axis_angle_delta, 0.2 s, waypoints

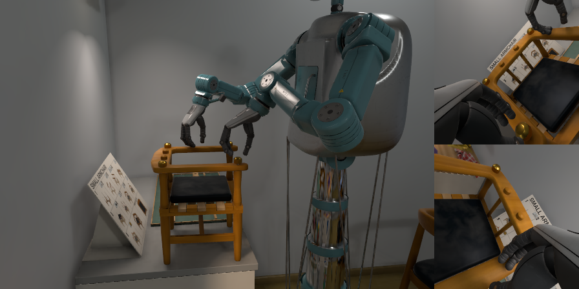R 465 -141 1105, -19 -10 -98, 85 49 -21, 29, tips 15 25 125, 24 69 125, 6 69 125. L 347 123 1130, 0 -1 -100, -98 19 0, 28, tips 15 -25 125, 24 -69 126, 6 -68 125. Base. Camera 494 1166 1387, -8 -97 -22, -100 8 -1

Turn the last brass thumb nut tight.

right position: -0.3 -0.3 -1.5; rotation: -0.57 0.82 -0.01 1.9; gripper: 3.7; thumb: 0.0 0.0 0.0; index: 0.3 1.9 0.2; middle: 0.1 0.1 0.1
left position: 0.6 1.9 -2.2; rotation: 0.20 0.34 -0.92 0.3; gripper: 2.9; thumb: 0.0 0.0 0.0; index: 0.0 0.0 0.0; middle: 0.0 0.0 0.0
base: 0.0 0.0 0.0
